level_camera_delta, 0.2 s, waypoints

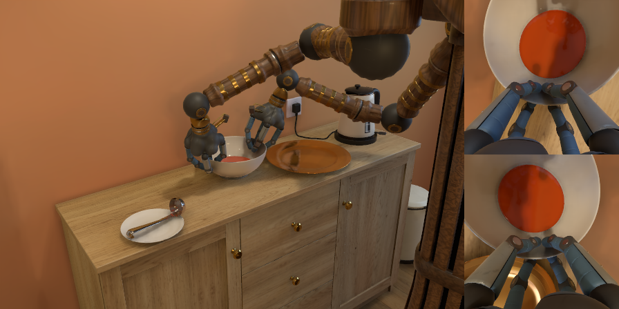R 68 652 1579, -43 90 -5, 7 9 99, 19, tips 0 -15 180, 14 0 179, -1 24 179, -15 0 180. L -99 652 1425, 8 90 43, 100 -8 -1, 17, tips 0 14 179, 13 0 179, -1 -22 179, -17 0 179. Camera 1526, -1 40 92, 100 3 0

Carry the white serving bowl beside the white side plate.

R500500500500500500499t500502499i497500499m500499500r502500499 L500500500500500500499t500501500i499500499m501500499r505500500
